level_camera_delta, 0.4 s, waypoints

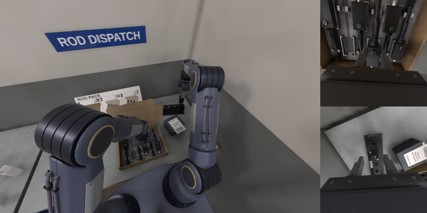R 168 541 611, 0 100 0, 6 0 -100, 50. L -97 662 262, 0 100 -1, 96 0 30, 33. Base. Head -23 48. Camera 1588, 0 75 67, 100 0 0

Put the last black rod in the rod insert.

R499529499500503500500 L500531499499499499467 B500500500
